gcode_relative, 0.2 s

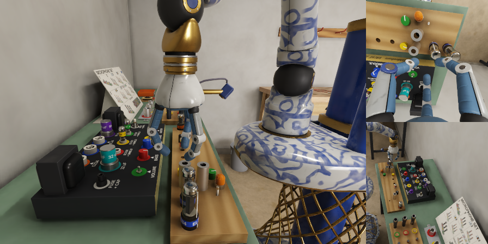R 423 236 147, 0 -1 -100, 41 91 -1, 39, tips 0 -28 147, 24 14 147, -24 13 147. Base. Camera 435 577 318, -5 -95 -32, -100 5 1

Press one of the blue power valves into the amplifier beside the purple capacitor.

G91 G1 X-11.5 Y14.3 Z-7.8 A0.3 B-0.2 C6.8 S39.3
